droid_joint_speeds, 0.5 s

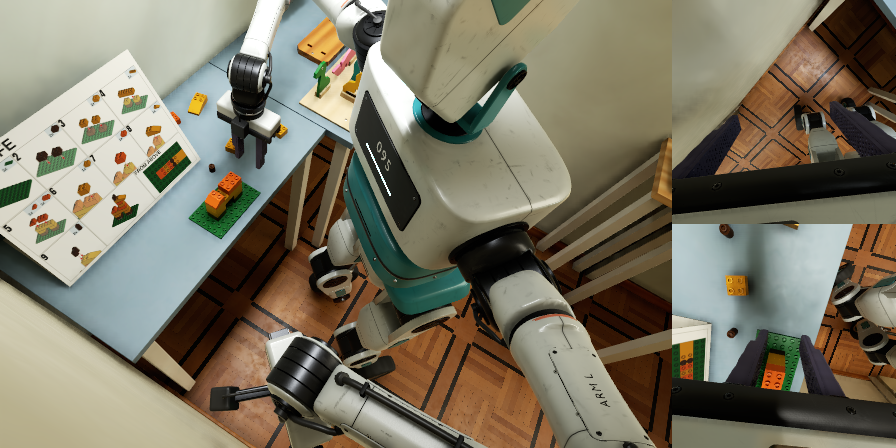R joints 69 81 -89 139 -108 80 16, 281 -299 95, 1 0 -100, -70 72 -1, 45. L joints -30 130 31 126 116 -66 52, 355 261 235, 0 0 -100, 0 -100 0, 128. Torso joints 391. Base. Camera 412 307 927, -29 -40 -87, -93 33 16

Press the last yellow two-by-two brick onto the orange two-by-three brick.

[-0.15, 0.37, -0.04, -0.35, 0.05, -0.34, -0.89, 0.58, 0.00, 0.00, 0.00, 0.00, 0.00, 0.00, 0.00, 0.00, 0.000, 0.000, 0.000, 0.000]
